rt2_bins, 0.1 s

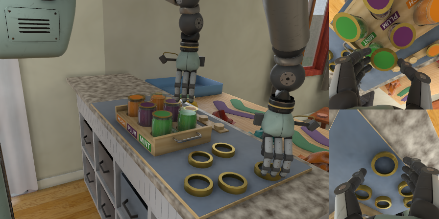R 554 -399 52, 0 1 -100, -66 -75 0, 85, tips 0 -52 145, 23 51 146, 0 51 147, -23 50 147. L 499 -86 163, -1 -1 -100, 69 72 -1, 62, tips 0 40 145, 23 -37 147, 0 -39 147, -23 -37 147. Camera -21 -736 399, 52 78 -34, 84 -54 4

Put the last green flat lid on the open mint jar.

0 128 128 128 128 128 128 80 128 128 128 128 128 128 128 128 128 128 128 128 126 123 126 128 128 133 160 128 128 128 128 128 128 128 128 128 128 128 128
